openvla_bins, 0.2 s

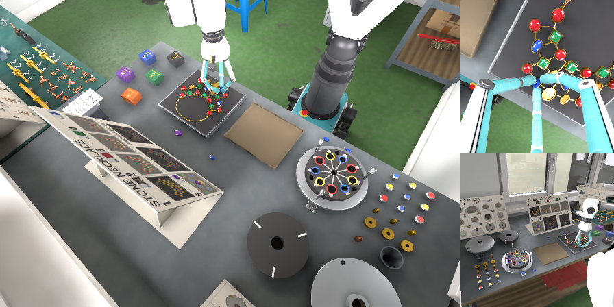R -32 -229 837, 6 46 89, -82 -48 31, 12, tips 0 -10 200, 11 6 200, -13 7 199. Base. Camera 668, -7 -46 -88

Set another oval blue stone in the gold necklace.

128 128 128 128 128 128 0 128 127 129 128 129 128 128 128 128 128 128 128
